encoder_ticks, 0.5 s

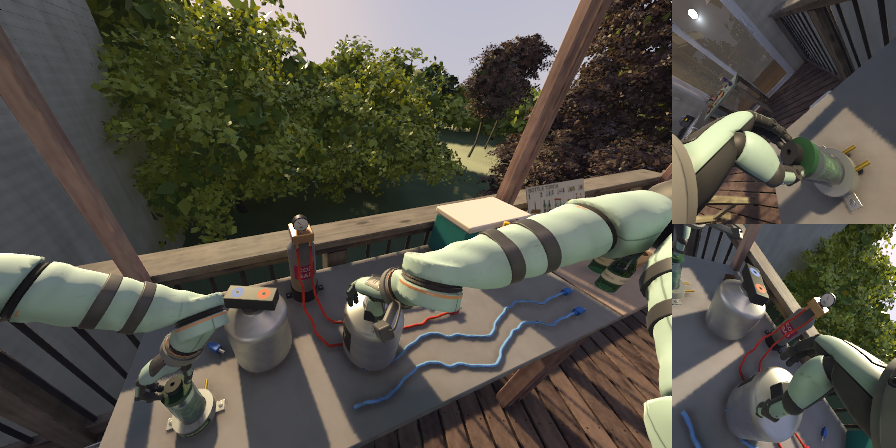R joints 102 76 -98 142 -143 67 -117, 379 -143 272, 0 0 -100, 93 36 0, 63, tips 12 1 104, 20 77 105, 5 77 106. L joints 103 49 -120 112 -118 102 -29, 383 246 152, 0 0 -100, 26 -97 0, 34, tips 13 -16 104, 20 -63 105, 6 -63 105. Torso joints 314. Base. Camera 114 -21 665, 83 -19 -53, -21 -98 1
3212,2908,937,3665,417,2812,717,63,12,1,104,20,77,105,5,77,106,3218,2601,687,3327,706,3205,1715,34,13,-16,104,20,-63,105,6,-63,105,314,0,0,2048

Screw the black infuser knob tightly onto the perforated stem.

3213,2907,937,3666,417,2813,717,63,12,2,104,20,77,105,5,77,106,3080,2670,840,3127,970,3267,2034,34,13,-16,104,20,-62,105,6,-63,105,314,0,0,2048
